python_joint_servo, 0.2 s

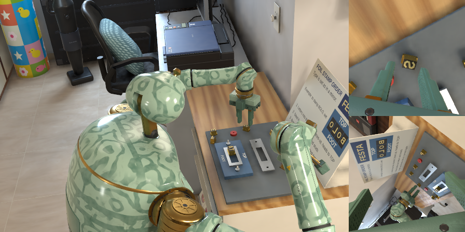R joints 90 49 -31 127 -129 110 -81, 504 -161 322, 53 53 -66, -68 -21 -71, 110. L joints 97 50 -80 74 -132 112 21, 619 370 59, -1 -1 -100, 56 -83 0, 36. Torso joints 177. Camera -98 -987 1096, 25 80 -54, 93 -36 -10
right.servo_j([1.571, 0.863, -0.539, 2.220, -2.248, 1.915, -1.405])
right.gripper.move(0.110)
left.servo_j([1.701, 0.865, -1.391, 1.287, -2.311, 1.953, 0.364])
left.gripper.move(0.036)
torso.move(0.177)

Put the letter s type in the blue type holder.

left.servo_j([1.693, 0.867, -1.388, 1.292, -2.314, 1.945, 0.374])
